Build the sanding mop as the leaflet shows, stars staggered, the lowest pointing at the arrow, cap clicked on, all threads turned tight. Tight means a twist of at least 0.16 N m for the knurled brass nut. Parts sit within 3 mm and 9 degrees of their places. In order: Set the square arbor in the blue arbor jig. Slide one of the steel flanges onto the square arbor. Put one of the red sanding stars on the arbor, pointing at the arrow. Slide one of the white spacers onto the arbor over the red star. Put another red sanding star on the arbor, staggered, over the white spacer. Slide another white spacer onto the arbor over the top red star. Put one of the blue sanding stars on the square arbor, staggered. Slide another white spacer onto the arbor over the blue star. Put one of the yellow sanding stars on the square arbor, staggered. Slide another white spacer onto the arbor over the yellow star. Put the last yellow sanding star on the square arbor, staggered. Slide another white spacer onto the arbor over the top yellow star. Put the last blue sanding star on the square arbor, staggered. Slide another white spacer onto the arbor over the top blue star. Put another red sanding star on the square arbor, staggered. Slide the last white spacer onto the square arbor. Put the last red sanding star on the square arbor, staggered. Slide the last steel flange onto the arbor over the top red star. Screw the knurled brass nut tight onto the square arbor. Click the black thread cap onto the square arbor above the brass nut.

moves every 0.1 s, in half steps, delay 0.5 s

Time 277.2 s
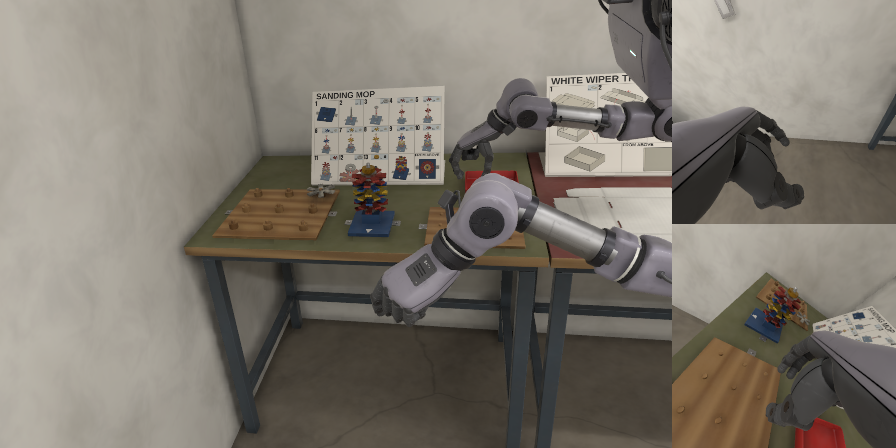C529 R570649566500600501407500536044t515517624i523576626m505577625r489540566l473538559e672608539 L510637421494593536595494532036t515489624i524418626m505457574r489460566l473462559e613618401

R525538493498486501500
R509522496
hold
R500502500
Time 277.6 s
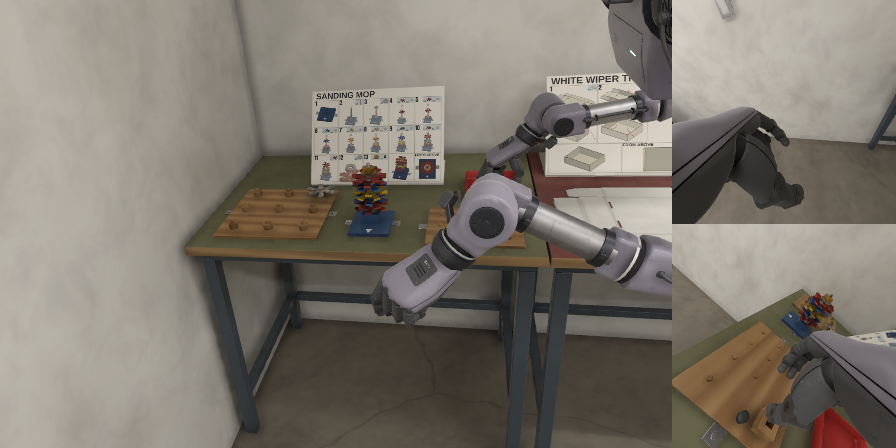C529 R587659559500600501400500506044t515517624i523576626m505577625r489540566l473538559e689594544 L510637421494593536595494532036t515489624i524418626m505457574r489460566l473462559e613618401

hold
Rt500502500i500497500m500498500
R502498499t500505500i499494500m500495500
R501498497
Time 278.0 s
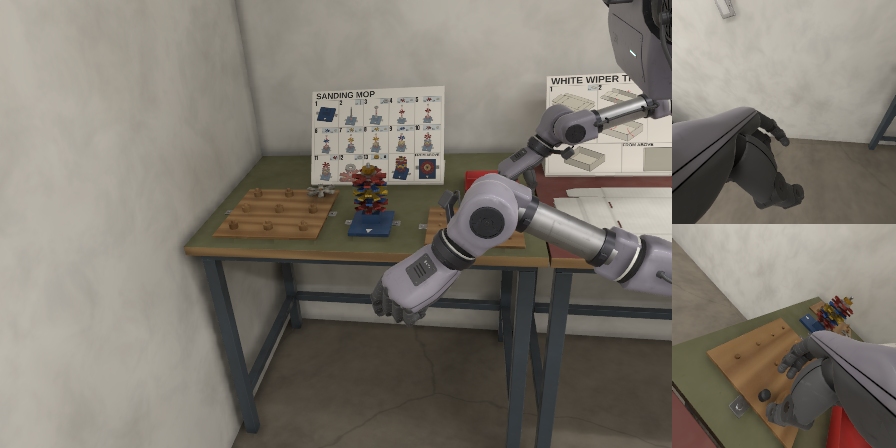C529 R593665557499600500400499495044t515517624i523576626m505577625r489540566l473538559e692591545 L509637421494593535595494532036t515489624i524418626m505457574r489460566l473462559e613618401

Rt499504500m500496500
Rt500505499i500496499m500498499
Rt500499500i500500499m500499500
Rt500500501i500501500
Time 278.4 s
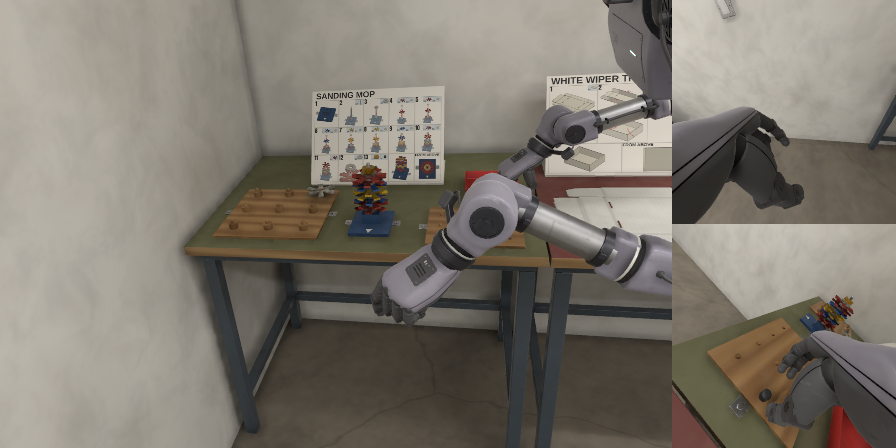C529 R593666557500600500400500495043t516518624i523576626m505576625r489540566l473538559e692591545 L509637421494593535595494532036t515489624i524418626m505457574r489460566l473462559e613618401

Rt500499501
hold
hold
R501498502
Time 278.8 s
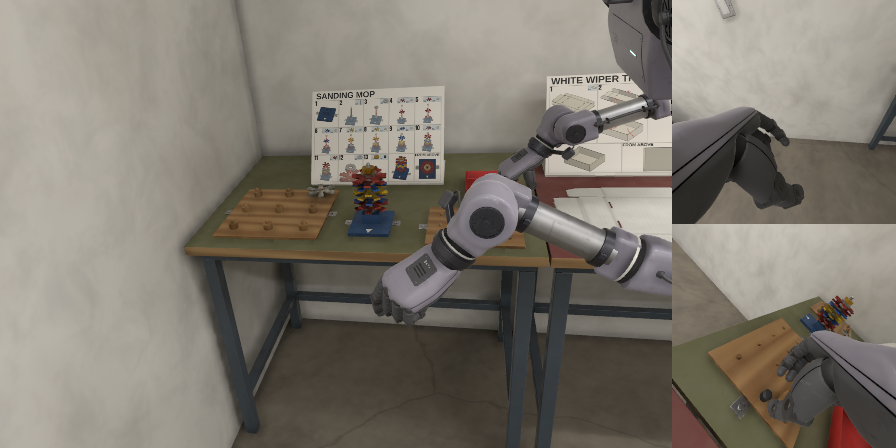C529 R593665557500600500400500495032t515523624i523570625m505571625r489540566l473538559e692591545 L509637421494593535595494532036t515489624i524418626m505457574r489460566l473462559e613618401

hold
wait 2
R501514497499500498500
R500528496
R498540496
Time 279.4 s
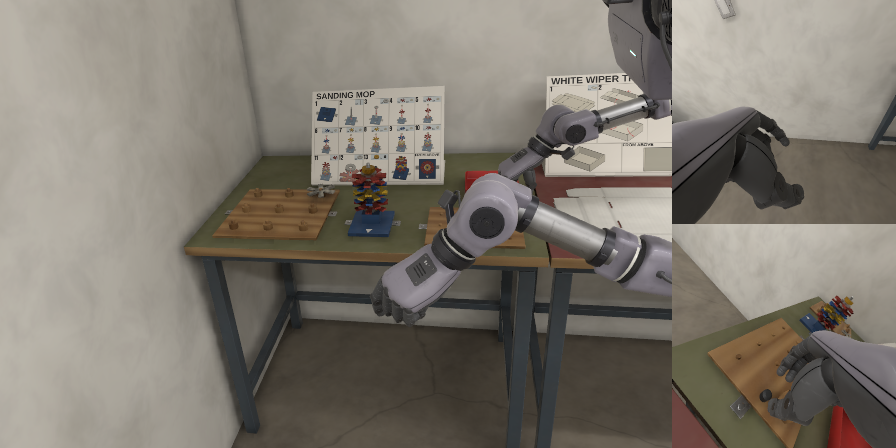C529 R593665557500600500400500495033t515523625i523571625m505571625r489540566l473538559e692591545 L509637421494593535595494532036t515489624i524418626m505457574r489460566l473462559e613618401

R498542496
R500534500
R500522500
R501512502
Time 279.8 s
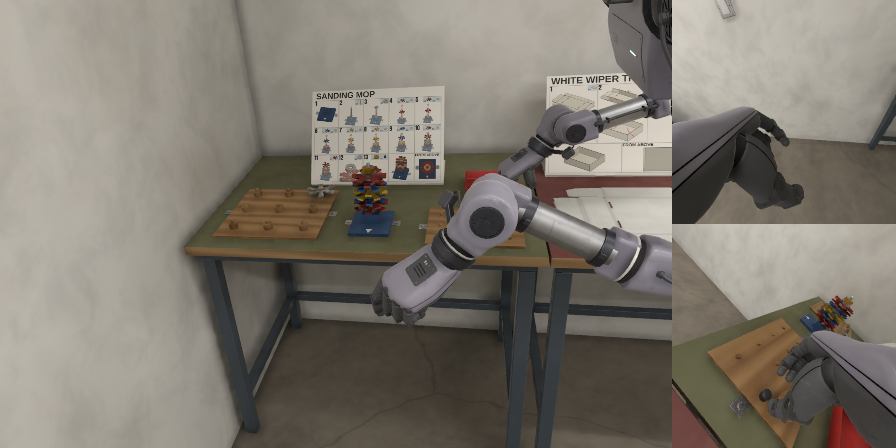C529 R593666557500600500400500495033t515523625i523571625m505571625r489540566l473538559e692591545 L509637421494593535595494532036t515489624i524418626m505457574r489460566l473462559e613618401

hold
R500500500
hold
Rt500503500i500498500m500498500
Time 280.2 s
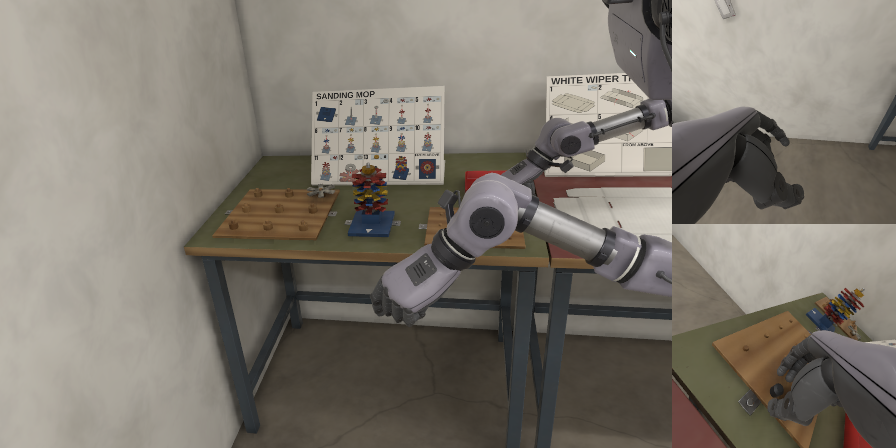C529 R593674556500600500400500495033t515523625i523571625m505571625r489540566l473538559e689595540 L509637421494593535595494532036t515489624i524418626m505457574r489460566l473462559e613618401

Rt500507500i499495500m500495500
Ri499495500
Rt500506500i499494500m500495500
Rt500505500i499494500m500495500
Rt500505500i499494500m500495500
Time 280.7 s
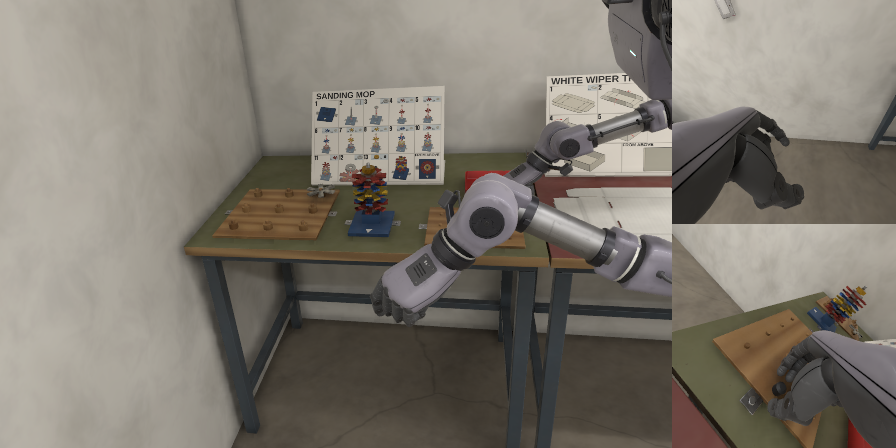C529 R593675556500600500400500495033t515523625i523571625m505571625r489540566l473538559e689596540 L509637421494593535595494532036t515489624i524418626m505457574r489460566l473462559e613618401

Rt500506500i499494500m500495500
Rt500506500i499494500m500495500
Rt500501499i500499499m500495500
Rt501510496i500494497m500497498r500500499
